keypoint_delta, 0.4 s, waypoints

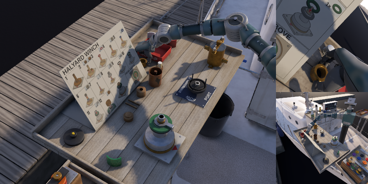R 34 1074 1289, 0 100 0, -90 0 44, 40, tips 15 17 124, 24 72 125, 6 72 125, -10 40 63, -21 39 57. Base. Camera 1094, 1 71 71, 100 -1 0

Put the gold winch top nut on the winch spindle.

R515477498485500509511499493t501521496i499488498m500490498r500500496l501501497 B500500500
